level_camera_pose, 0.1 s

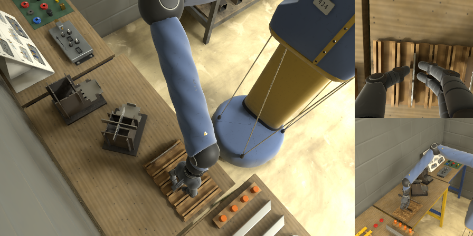R 104 1138 216, -11 99 -8, -63 0 78, 18, tips 0 -21 176, 15 20 178, -15 19 178. Base. Camera 1187, 7 91 41, 100 -8 0
R526784304489599492437500578018t500500500i500500500m500500500 B500500500

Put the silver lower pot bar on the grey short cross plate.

R526785304489599492437500578018
